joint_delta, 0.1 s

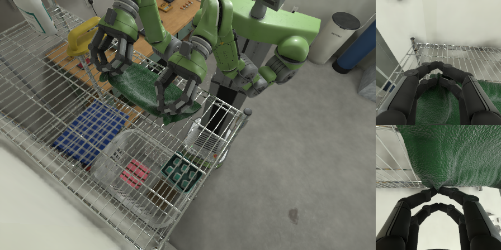R joints 17 77 60 30 140 144 31, 633 -296 1673, 84 3 -55, -1 100 3, 1, tips 18 -8 143, 18 9 143, -18 5 142, -18 -5 142. L joints -37 85 43 25 116 111 -112, 670 -102 1674, 90 -10 -42, -11 -99 0, 0, tips 18 3 146, 18 -5 147, -18 -9 144, -18 8 143. Torso joints 826. Camera 899 29 2078, -46 -14 -88, -41 91 7

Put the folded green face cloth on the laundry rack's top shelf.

R472534438462462468507499t500527483i500461471m500466474r500534474 L520520439494546460536500t500467475i500548458m500539471r500461471
